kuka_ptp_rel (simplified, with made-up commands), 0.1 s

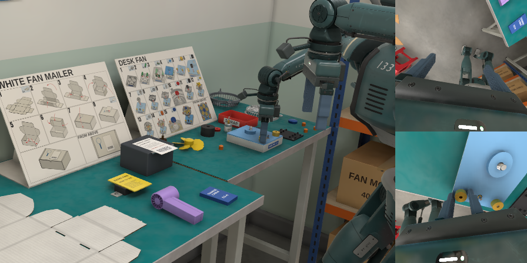R joints 63 94 -87 120 -101 69 -144, 300 -428 51, -1 -1 -100, -14 -99 1, 31. L joints -18 125 43 121 -51 89 -131, 329 256 345, 0 0 -100, 0 -100 0, 110. Torso joints 393. Base. Camera 638 1371 679, -6 -94 -33, -100 4 8

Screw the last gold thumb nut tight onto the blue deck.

R: PTP_REL {A1 -0.03, A2 0.05, A3 0.08, A4 0.02, A5 0.06, A6 -0.01, A7 -1.37}
R: GRIP(1.7)
